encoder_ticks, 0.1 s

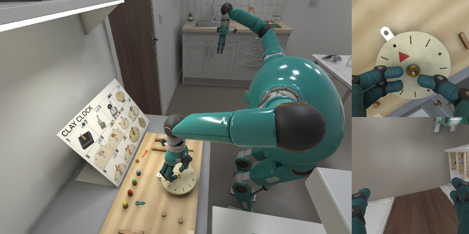R joints 7 107 47 96 -70 114 112, 386 -471 263, 0 0 -100, 0 100 0, 126, tips 0 -75 146, 12 74 147, -12 74 147. L joints 56 123 -48 119 -70 64 -101, 364 466 65, -1 1 -100, -50 -86 0, 20, tips 0 19 129, 12 -18 131, -12 -18 131. Torso joints 385. Base. Camera 208 841 645, 30 -73 -61, -93 -36 -3
2130,3264,2583,3143,1247,3345,3320,126,0,-75,146,12,74,147,-12,74,147,2680,3451,1507,3399,1254,2776,896,20,0,19,129,12,-18,131,-12,-18,131,385,0,0,2048

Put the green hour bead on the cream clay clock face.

2130,3265,2582,3143,1247,3344,3320,126,0,-75,146,12,74,147,-12,74,147,2689,3379,1564,3302,1234,2863,859,18,0,18,129,12,-17,130,-12,-17,130,385,0,0,2048
